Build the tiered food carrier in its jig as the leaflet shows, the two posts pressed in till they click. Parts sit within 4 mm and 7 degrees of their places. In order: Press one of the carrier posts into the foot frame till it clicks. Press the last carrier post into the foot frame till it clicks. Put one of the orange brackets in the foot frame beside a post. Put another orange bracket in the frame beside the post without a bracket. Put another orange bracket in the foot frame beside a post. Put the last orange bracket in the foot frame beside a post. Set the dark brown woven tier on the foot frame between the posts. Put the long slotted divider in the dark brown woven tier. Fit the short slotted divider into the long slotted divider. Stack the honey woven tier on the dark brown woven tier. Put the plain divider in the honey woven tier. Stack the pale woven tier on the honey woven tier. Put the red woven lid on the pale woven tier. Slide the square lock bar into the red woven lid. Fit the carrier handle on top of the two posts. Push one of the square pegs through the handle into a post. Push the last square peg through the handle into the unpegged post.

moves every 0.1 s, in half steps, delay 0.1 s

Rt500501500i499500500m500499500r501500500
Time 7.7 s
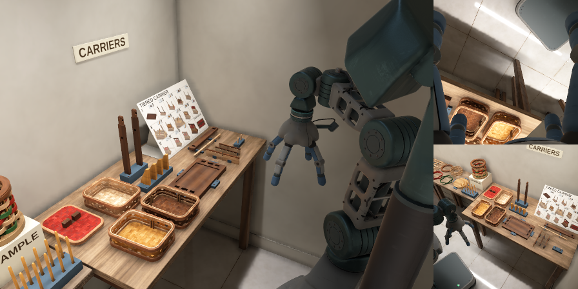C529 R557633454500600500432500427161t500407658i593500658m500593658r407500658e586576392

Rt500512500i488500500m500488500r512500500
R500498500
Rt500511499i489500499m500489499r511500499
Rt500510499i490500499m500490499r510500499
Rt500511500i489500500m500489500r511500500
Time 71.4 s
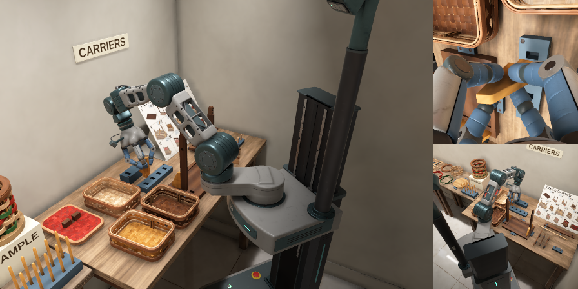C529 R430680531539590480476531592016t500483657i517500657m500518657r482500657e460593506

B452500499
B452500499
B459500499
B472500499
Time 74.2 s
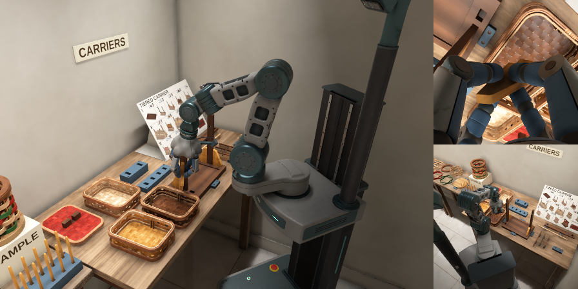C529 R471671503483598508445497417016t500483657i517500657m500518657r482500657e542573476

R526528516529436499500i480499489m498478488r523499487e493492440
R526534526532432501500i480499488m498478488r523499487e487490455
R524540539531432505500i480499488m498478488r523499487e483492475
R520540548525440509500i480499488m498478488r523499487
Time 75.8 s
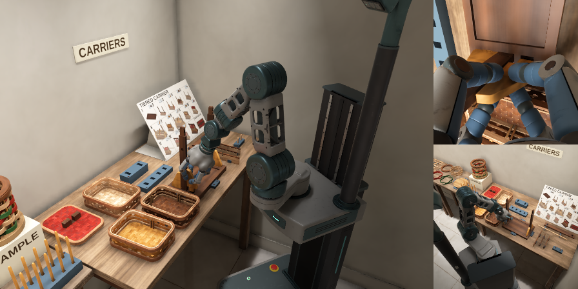C529 R476687518462591519524529407016t500483657i517500657m500518657r482500657e532573473

R497516501i480498489m497478488r523498487e493506512
R501518498i480498489m497478488r523498487e493508512
R500520500i480498489m497478488r523498487e493508512
R500522500i480498489m497478488r523498487e493510512
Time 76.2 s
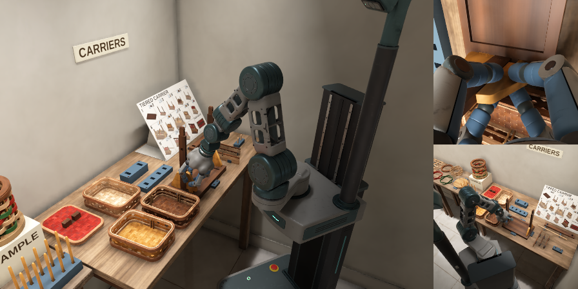C529 R476691519462591518525529408016t500483657i517500657m500518657r482500657e531574475

R500516500i480498489m497478488r523498487
R500508500i480498489m497478488r523498487
Ri480498489m497478488r523498487
Ri480498489m497478488r523498487
Ri480498489m497478488r523498487
Rt500507497i490499495m498489495r512499494
R500502500t500501500i501500500m500501500r499500500
R503496499t500498500i502500500m500502500r498500500
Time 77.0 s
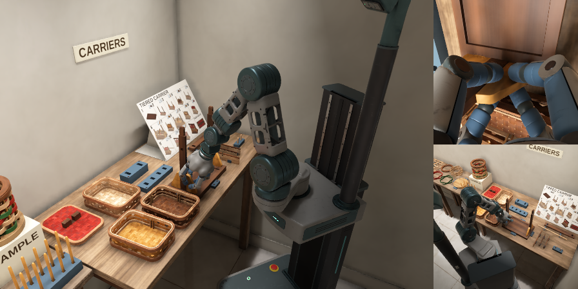C529 R476693519462591519525529408016t500483657i517500657m500518657r482500657e530575477

R506488496t500496500i504500500m500504500r496500500e519498486
R511474494t500489500i510500500m500510500r490500500e533496475
R517460492t500475499i525500500m500524499r476500499e543492466
R518454484501502498500t500467499i534500500m500533499r468500499
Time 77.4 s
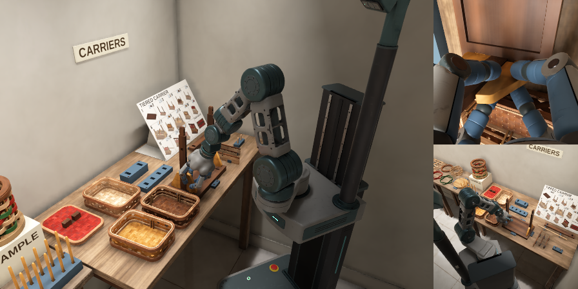C529 R477691518462591518525529408026t500478657i522500657m500523658r477500658e533575474

R521452468501504492500t500464500i538500500m500537500r463500500
R514460452499504487500i526500500m500526500r474500500
R501476437496504483500r485500500
R483492434495504481500
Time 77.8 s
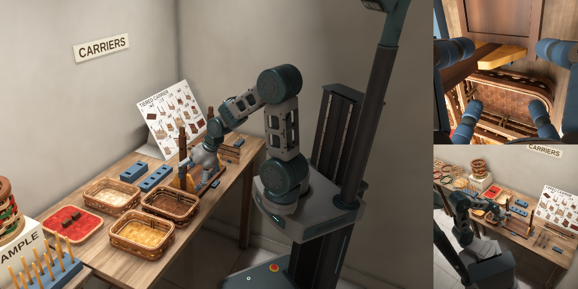C529 R481681511467592519524528407103t500438658i560500658m500560658r440500658e543572464

R464504432494502480500m500502500
R449512441490500478500
R437520455487500475500
R431524472484498476500
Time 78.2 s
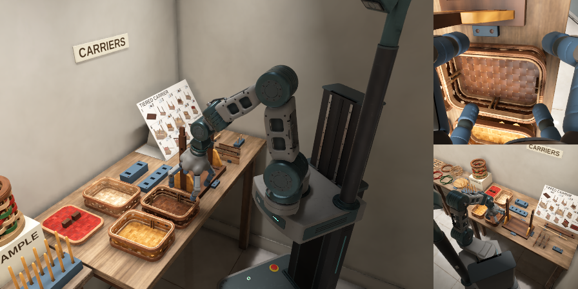C529 R475681498481597515526520405112t500435657i565500658m500565658r435500658e538573462

R431526483483496479500
R442522492485496485500
R457516499488498488500
R475508502492498494500
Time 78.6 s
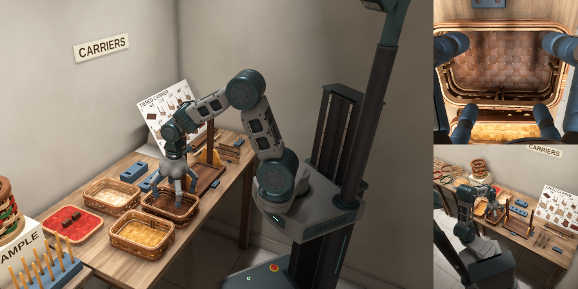C529 R462686493497600504529505405112t500435657i565500658m500566658r435500658e518579469

R490502502
R498500499
R500500500500500500500
hold
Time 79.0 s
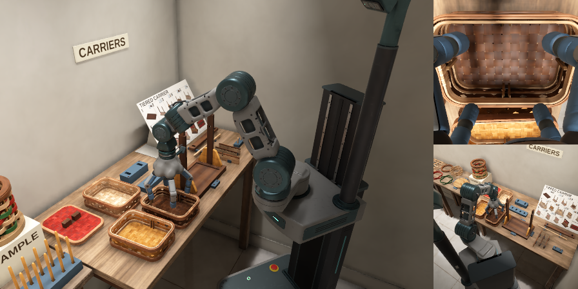C529 R458687493500600500530500405112t500435657i565500658m500566658r435500658e513580472

hold
R500504500
R499510497
R500518500
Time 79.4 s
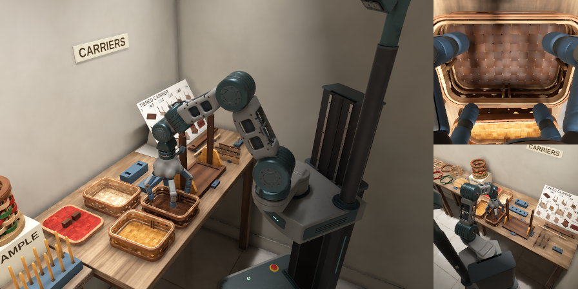C529 R458688493500600500530500405112t500435657i565500658m500566658r435500658e513581472

R504524502
R503532503
R501534503
R499530502
